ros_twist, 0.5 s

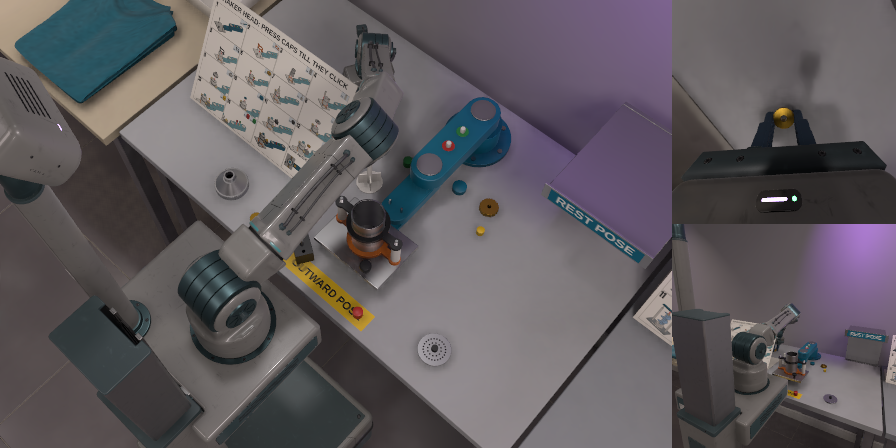R 712 244 23, 13 23 -96, 87 -50 0, 27. Base. Camera -160 -522 1555, 32 33 -89, 68 -73 -3

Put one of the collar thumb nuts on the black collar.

twist: {linear: {x: -0.052, y: -0.134, z: 0.095}, angular: {x: 0.01, y: 0.01, z: 0.04}}
gripper: {position: 0.000}
cmd_vel: {linear: {x: 0.000, y: 0.000}, angular: {z: 0.000}}
